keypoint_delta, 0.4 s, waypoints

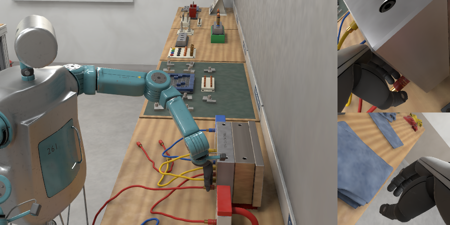R -365 743 739, 0 100 0, 2 0 -100, 27, tips 15 26 124, 21 68 125, 4 68 125. L 144 899 1414, 10 98 -17, -17 -16 -97, 25, tips 15 -27 124, 21 -67 126, 4 -67 125. Base. Camera 981, 0 40 92, 100 0 0

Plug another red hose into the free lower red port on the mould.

R500500500 L481504505508499497503500507t500500500i500500500m500499500 B500500500
